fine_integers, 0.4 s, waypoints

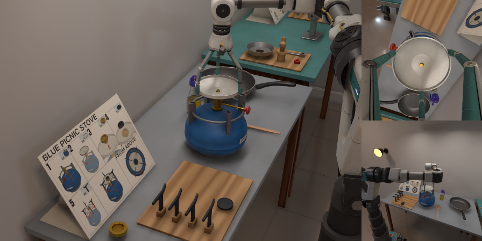R 400 -522 273, 0 0 -100, 93 -38 0, 159, tips 0 -85 200, 74 43 201, -74 43 201. Base. Camera 309 1016 1089, 12 -84 -53, -99 -15 1
40033,-52166,27320,26080,17515,-44,15874,0,-8533,20015,7435,4323,20094,-7448,4294,20056,0,0,0

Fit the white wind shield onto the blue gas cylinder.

40017,-52116,26533,26083,17523,-32,8598,0,-5849,20412,3915,2185,20575,-3978,2146,20471,-3,-5,-2
